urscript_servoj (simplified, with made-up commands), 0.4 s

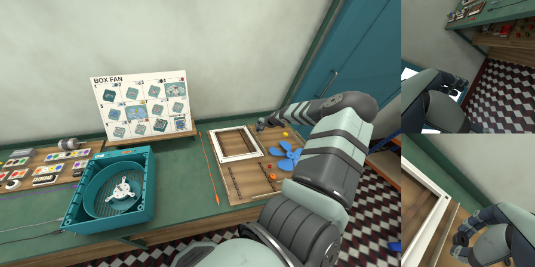R joints 149 59 -24 83 7 -2 -35, 439 -637 87, 2 0 -100, 83 -56 2, 18, tips 12 24 104, 20 54 105, 6 55 105, -9 34 50. L joints 153 33 -103 127 -58 8 -34, 140 587 170, 0 0 -100, -63 -78 0, 81, tips 13 10 103, 18 -89 104, 3 -89 105, -11 -90 102. Torso joints 720. Base. Head -31 46. Camera 121 -43 655, 60 -36 -72, -52 -86 0
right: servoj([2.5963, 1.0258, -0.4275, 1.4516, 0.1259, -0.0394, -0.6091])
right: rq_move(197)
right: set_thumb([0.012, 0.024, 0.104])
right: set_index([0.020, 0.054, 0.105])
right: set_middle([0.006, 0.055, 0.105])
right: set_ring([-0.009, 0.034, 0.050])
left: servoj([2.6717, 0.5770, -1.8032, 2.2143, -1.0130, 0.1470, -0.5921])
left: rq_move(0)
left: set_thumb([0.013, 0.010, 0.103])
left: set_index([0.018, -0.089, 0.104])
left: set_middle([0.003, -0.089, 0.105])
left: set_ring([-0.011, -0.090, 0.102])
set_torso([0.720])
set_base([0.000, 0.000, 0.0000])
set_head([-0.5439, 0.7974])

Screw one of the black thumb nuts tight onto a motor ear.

right: servoj([2.7264, 0.8585, -0.5616, 1.7514, -0.0698, -0.0319, -0.7700])
right: rq_move(244)
right: set_thumb([0.013, 0.035, 0.101])
right: set_index([0.019, 0.048, 0.103])
right: set_middle([0.005, 0.049, 0.102])
right: set_ring([-0.009, 0.035, 0.047])
left: servoj([2.6702, 0.5771, -1.8009, 2.2131, -1.0117, 0.1470, -0.5902])
set_base([0.000, 0.000, -0.0002])
